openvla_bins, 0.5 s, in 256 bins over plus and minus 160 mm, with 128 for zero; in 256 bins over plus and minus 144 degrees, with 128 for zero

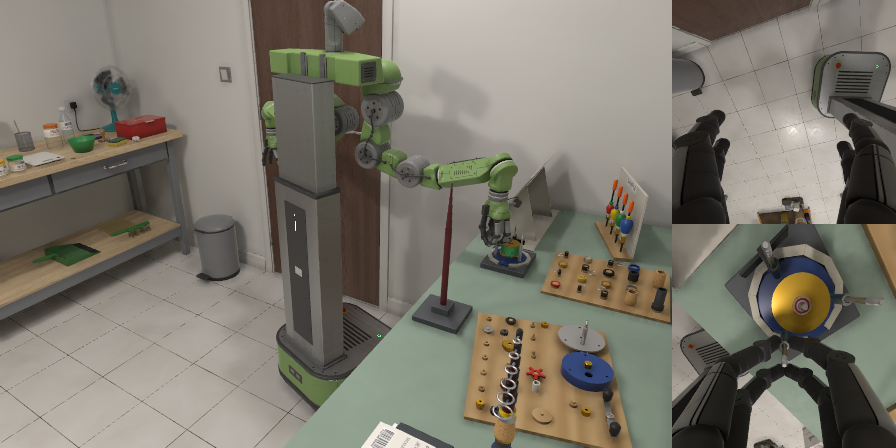R 514 56 1625, 2 91 42, 35 38 -85, 5, tips 19 -10 147, 18 12 147, -18 6 145, -18 -6 146. L -281 -270 2304, 3 91 41, 62 31 -72, 126, tips 18 74 147, 18 -74 147, -18 -74 147, -18 74 147. Base. Camera 820, -3 -91 -41

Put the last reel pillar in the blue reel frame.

128 131 129 128 128 128 21 128 117 132 128 143 133 128 139 133 128 117 133 128 128 128 128 128 128 255 128 128 128 128 128 128 128 128 128 128 128 128 128 128 128
